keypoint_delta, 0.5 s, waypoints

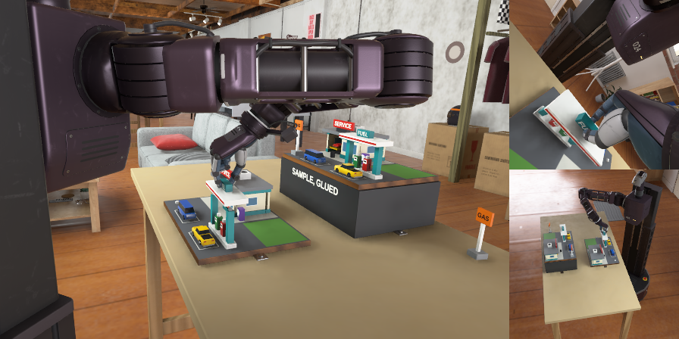R -53 208 708, -10 97 24, -92 0 -40, 3, tips 13 28 104, 13 50 105, 6 38 53, -9 36 47, -18 35 43. Base. Camera 1187, 1 25 97, 100 -3 0

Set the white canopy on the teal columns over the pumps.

R496504500492501492501501495t501511497i502489496m500500500r500500500l501499501 B500500500
